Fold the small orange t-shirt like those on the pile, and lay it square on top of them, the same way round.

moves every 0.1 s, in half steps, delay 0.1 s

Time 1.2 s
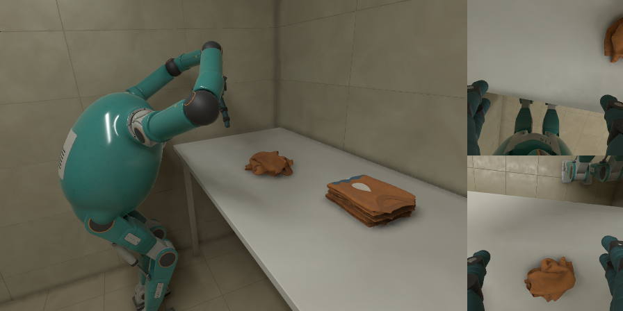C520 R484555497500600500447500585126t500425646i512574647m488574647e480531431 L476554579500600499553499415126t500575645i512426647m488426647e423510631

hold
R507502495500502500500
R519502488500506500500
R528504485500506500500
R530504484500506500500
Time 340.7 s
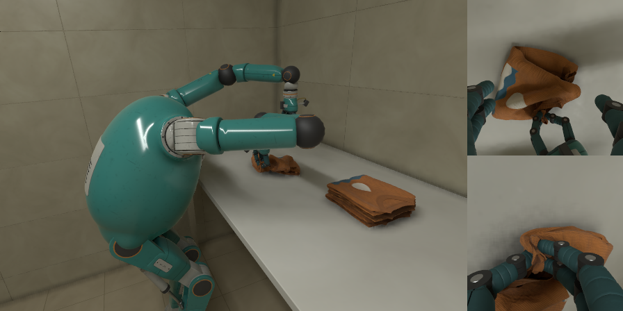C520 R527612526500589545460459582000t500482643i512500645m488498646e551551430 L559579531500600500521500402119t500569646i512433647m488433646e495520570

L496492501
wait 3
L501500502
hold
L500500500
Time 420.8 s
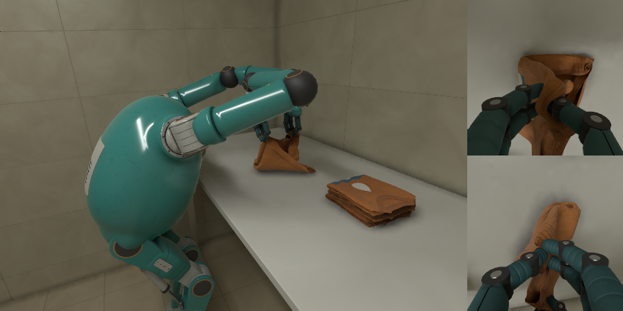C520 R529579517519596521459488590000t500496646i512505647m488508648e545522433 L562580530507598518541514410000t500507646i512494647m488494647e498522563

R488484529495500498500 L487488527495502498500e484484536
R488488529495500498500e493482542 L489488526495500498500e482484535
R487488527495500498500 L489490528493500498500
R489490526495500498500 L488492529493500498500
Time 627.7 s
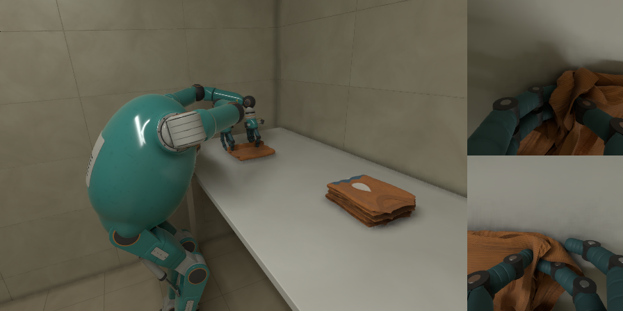C520 R493617598520598494456515588016t500479644i512530645m488495644e500555530 L526617612509598485546482413007t500532644i512509642m488509642e450546639

Rt500513495i500496500m500490495
Rt500506498i500503501m500495498
Ri500506501m500496498
hold
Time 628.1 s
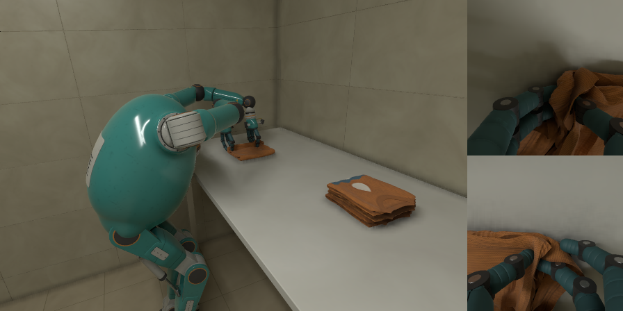C520 R493617598520598494456515588014t500480644i512526645m488496644e500556530 L526617612509598485546482413007t500532644i512509642m488509642e450546639

Rt500508501i500495501m500502498
Rt500508502i500492503m500501498
Ri500493502m500499497
Rm500495495
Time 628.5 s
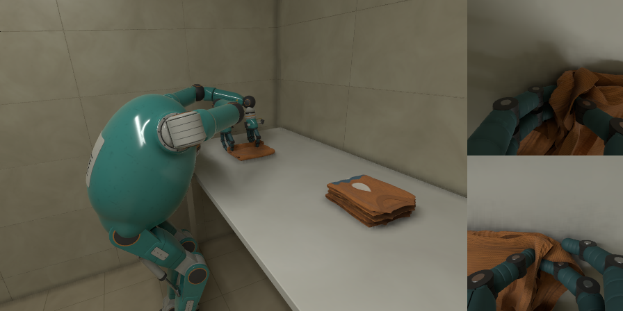C520 R493617598520598494456515588013t500483645i512525646m488500644e500555530 L526617612509598485546482413007t500532644i512509642m488509642e450546639

Rm500494495
Rm500494495
Rm500493494
hold
Rm500493494
Rm500493494
Rm500493494
Rm500493493
Rm500492493
Rm500492493
Rm500492493
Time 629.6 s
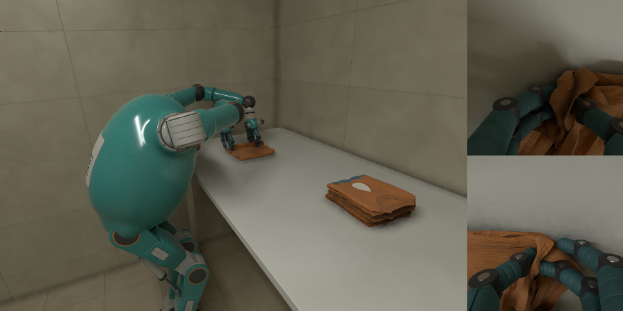C520 R493616598520598494456515588009t500483647i512522647m488496637e500555530 L526617612509598485546482413007t500532644i512509642m488509642e450546639

Rt500498498i500495499m500514507
R500504504t500488498i500503499m500535511
R498502507503498501500t500478498i500514499m500548510
R497500508t500467497i500527499m500542504
R498500507503498503500t500461495i500537497m500530499
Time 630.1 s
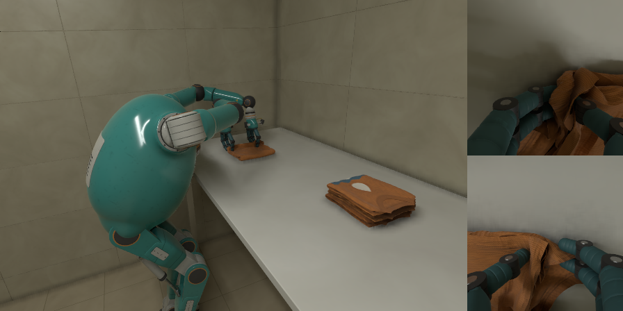C520 R492617599520598495455514588043t500469645i512527646m488531648e499556530 L526617612509598485546482413007t500532644i512509642m488509642e450546639

R497500508503498503500t500475498i500536497m500522498
R495500509503496503500t500493501i500529496m500517498
R495500509t500505503i500518497m500506499
R495498509503498501500i500499501m500498501
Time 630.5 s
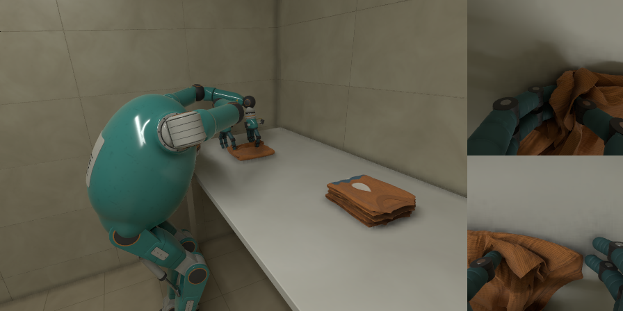C520 R492616601518598497453511587103t500441643i512565643m488557646e500556530 L526617612509598485546482413007t500532644i512509642m488509642e450546639

R495496509503498501500i500488504m500495501
R497494508503498501500i500485504
R497494508504498500500
R495494509504496500500
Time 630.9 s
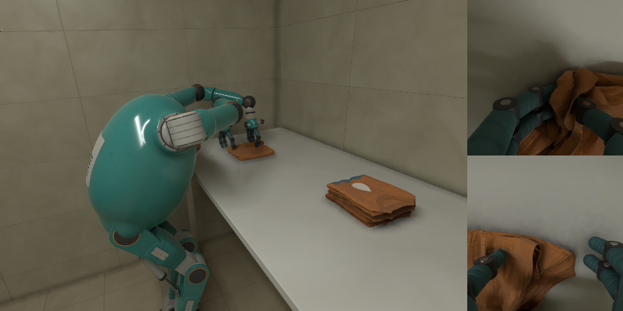C520 R490615603517599499451509587091t500446645i512556646m488553647e499555530 L526617612509598485546482413007t500532644i512509642m488509642e450546639

R495494509503496501500m500499500
R494492507503498501500
R494492507503498501500i500499500
R494490507503496501500
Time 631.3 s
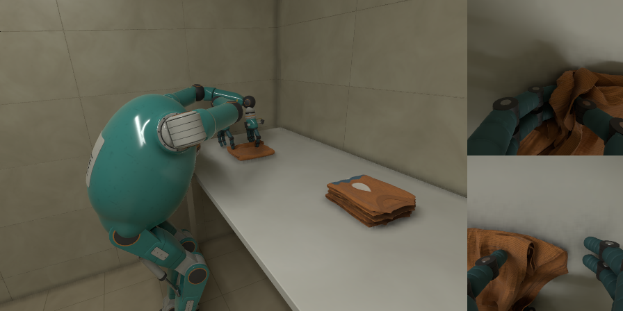C520 R489614604516599502449506586090t500446645i512553647m488553647e499555531 L526617612509598485546482413007t500532644i512509642m488509642e450546639

hold
R499498503
hold
hold
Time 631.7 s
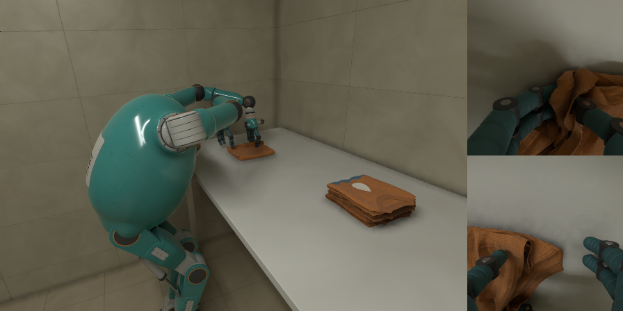C520 R488612605516599503448505585089t500446645i512553647m488553647e498554531 L526617612509598485546482413007t500532644i512509642m488509642e450546639

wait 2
R501490497499492498500
R500480494497484499500
R499472492496478501500
R497468493494476502500
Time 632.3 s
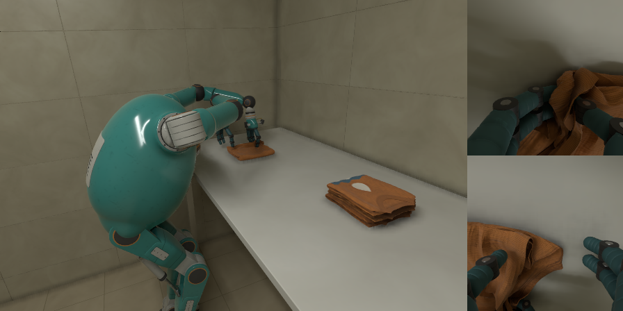C520 R488610604516599504443507582089t500446645i512553647m488553647e499553530 L526617612509598485546482413007t500532644i512509642m488509642e450546639

R499466492494474500500
R499468492496474500500
R500472494496476501500
R500476494496482501500
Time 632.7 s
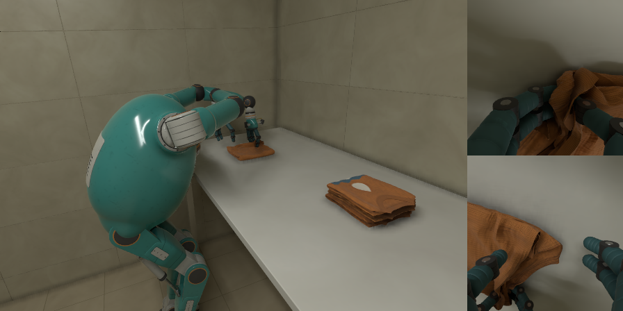C520 R488603602516599503429509569089t500446645i512553647m488553647e501549529 L526617612509598485546482413007t500532644i512509642m488509642e450546639

R501486497498490501500
R500496500
hold
hold
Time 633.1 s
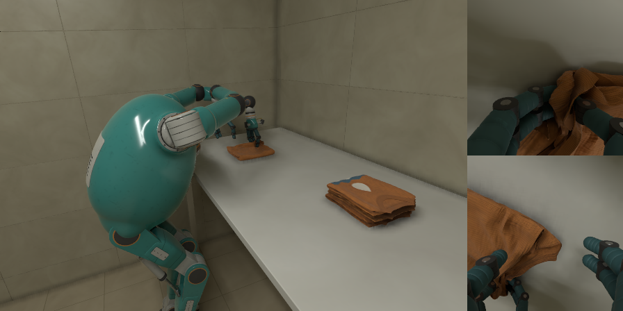C520 R488600602515599503423510563089t500446645i512553647m488553647e501547529 L526617612509598485546482413007t500532644i512509642m488509642e450546639

R503502501500506500500t500502500i500499500m500498500 L500500500499500503500
R504502500499512503500t500509500i500493500m500493500 L501498502498500505500
R507504502500516504500t500503500i500498500m500498500 L501496502498502507500
R508504503500518504500t500510500i500492500m500492500 L501492502497502510500
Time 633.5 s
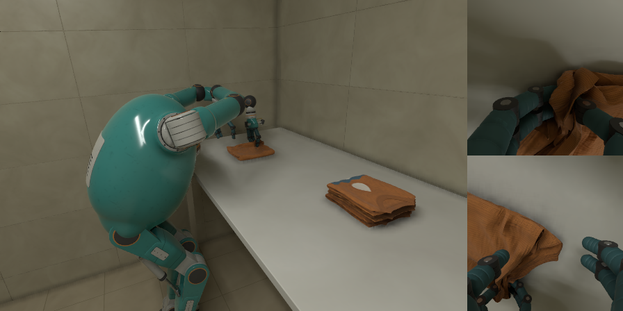C520 R488600602514599502426509567081t500451645i512549647m488549647e501547529 L526617612507598484546482413006t500532644i512509642m488509642e450546638

R508506503500520504500t500498500i500501500m500501500 L503492501495500510500
R508510503498522505500t500497500 L503492501495500510500
R508512503498522505500 L502492499495502510500
R508512503500522504500 L501492502496502512500
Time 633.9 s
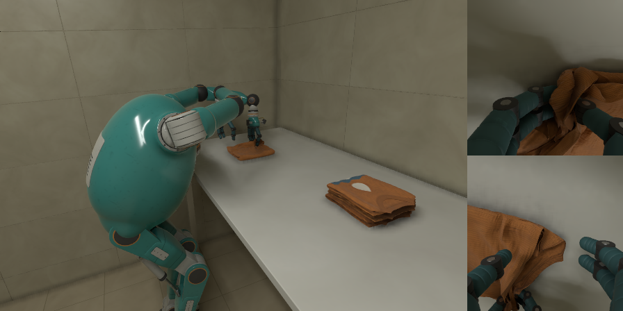C520 R490602602510600499437507578081t500451645i512549647m488549647e500549530 L526615612499598481546483413006t500532644i512509642m488509642e454546637

R510514505500524504500 L501492502496500512500
R510518505498522505500 L503492501495500510500
R509520505498520505500 L502494499497502508500
R508520503497520503500 L500494500497502508500
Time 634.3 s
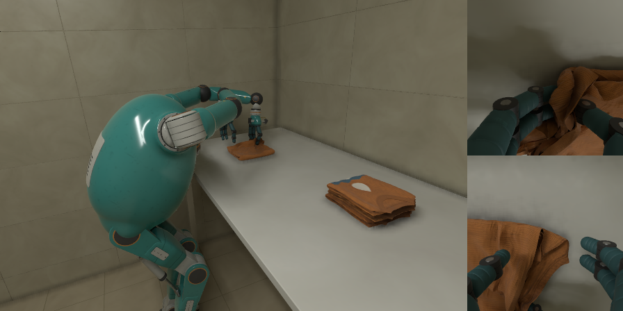C520 R492605603506600496451506587083t500450645i512549647m488549647e497551531 L526613612491597477547484413006t500532644i512509642m488509642e458547635

R508520503497516503500 L500494500497500508500
R505518502497512503500 L501496502497500508500
R503512501498508501500
R500504500
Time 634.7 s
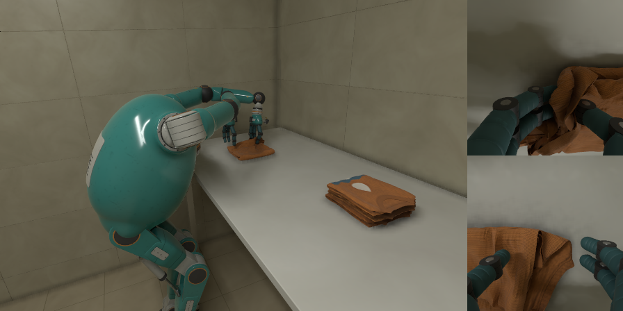C520 R494609604502600494461507592083t500450645i512549647m488549647e494553533 L526612612485596475547485413006t500532644i512509642m488509642e461547633

hold
hold
hold
R503500501500502500500 L500500500497500499500
R503500503 L500500500497500497500
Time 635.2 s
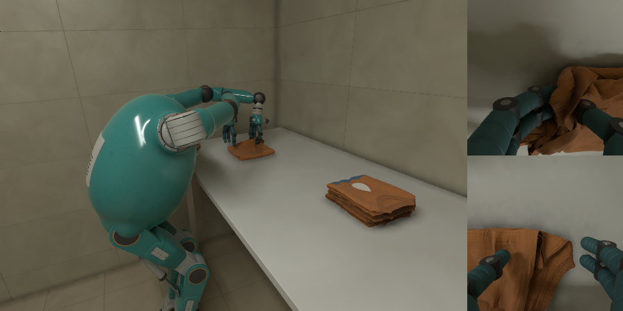C520 R494609604503600494462507592083t500450645i512549647m488549647e493553533 L526612612485596475547485413006t500532644i512509642m488509642e461547633

R503502503502504499500 L500502500495498498500
R503504503502506499500 L498502501494498496500
R505506502500506500500 L500502500494498496500
R503506503500506500500 L500500500492500497500
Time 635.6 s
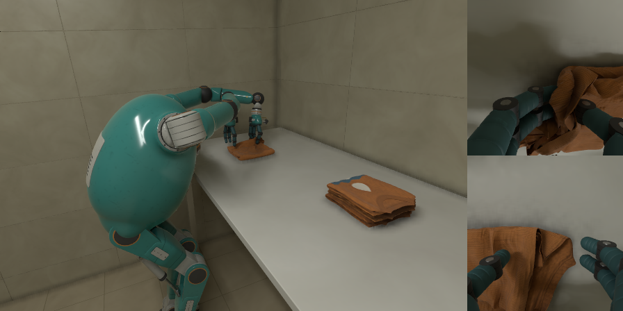C520 R495610605503600494466506594083t500450645i512549647m488549647e493553533 L526613612488595471548480414006t500532644i512509642m488509642e459548634

R503506503501506497500 L500502500491500495500
R503508501501506497500 L500502500491498495500
R501512502500504500500 L498502501491498495500
R501514502500504500500 L498502501493500494500
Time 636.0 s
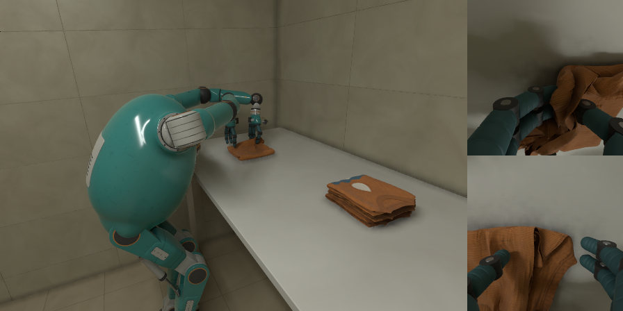C520 R495611605504600495470506595083t500450645i512549647m488549647e492554533 L526613612491593465548473416006t500532644i512509642m488509642e457549635

R501516502 L497502499494500496500
R503516501500502500500 L499502498492498497500
R502516499 L501504497
R500514500 L500504500495500498500
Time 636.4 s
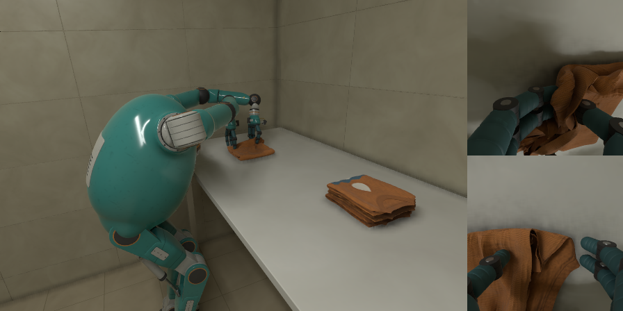C520 R496615605503600495471506596083t500450645i512549647m488549647e491555534 L526613612495592461547468418006t500532644i512509642m488509642e455550636

R500508500
R500504500
hold
hold
hold
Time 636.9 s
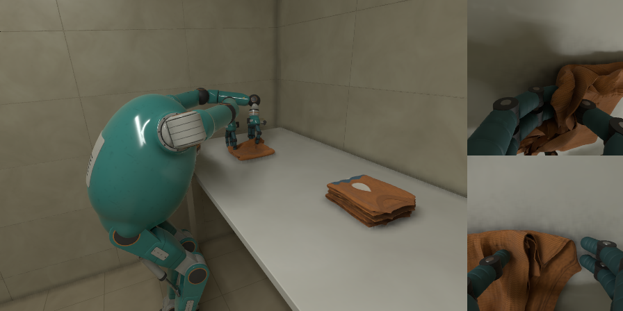C520 R496616605503600495471506596083t500450645i512549647m488549647e491557534 L526614612495591459547466419006t500532644i512509642m488509642e455551637

hold
R500502500
R500504500
hold
Rt500499500
R500502500
R500504500
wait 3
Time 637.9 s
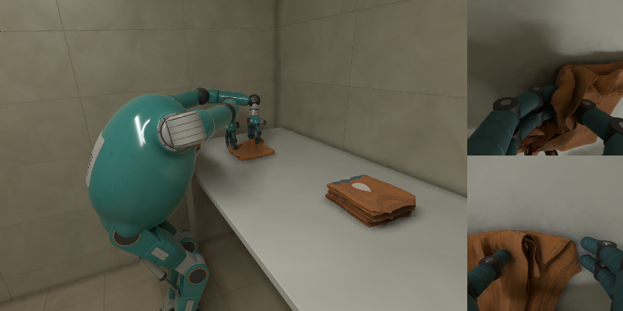C520 R496617605503600495471506596083t500449645i512549647m488549647e491557534 L526614612495591459547466418006t500532644i512509642m488509642e455551637

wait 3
Rt500509500i500492500m500492500
Rt500512500i500488500m500488500
R501504497i500488500m500488500
Rt500508500i500488500m500488500
R502504499498500501500t500509500i500488500m500488500
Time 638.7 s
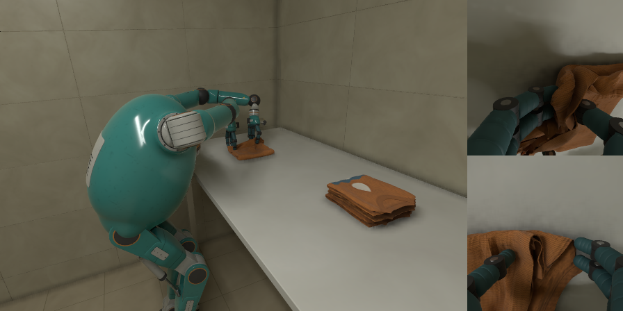C520 R496617605503600495471506596066t500457645i512540647m488540647e492557533 L526614612495591459547466418006t500532644i512509642m488509642e455551637

R502502499t500511500i500494500m500495500 L500500500
R499504498t500511500i500495500m500495500
R499504498500500500500t500504499i500496499m500496499
Rt500514497i500487497m500486497
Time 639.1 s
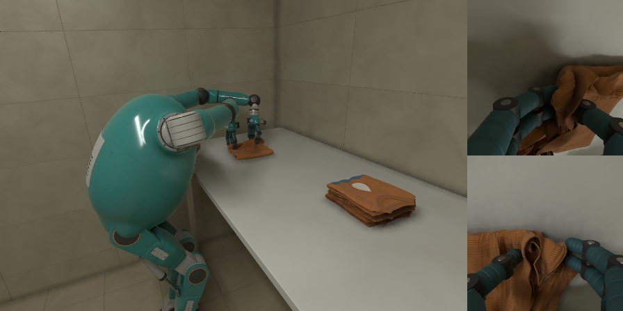C520 R496617604503600493471507596048t500466646i512531647m488531647e491557534 L526614612495591459547466418006t500532644i512509642m488509642e455551637

R500504500t500523493i500480495m500480495
Rt500522493i500482495m500482495
R502504499498500501500t500513497i500489498m500488498
Rt500502502i500496501m500495501
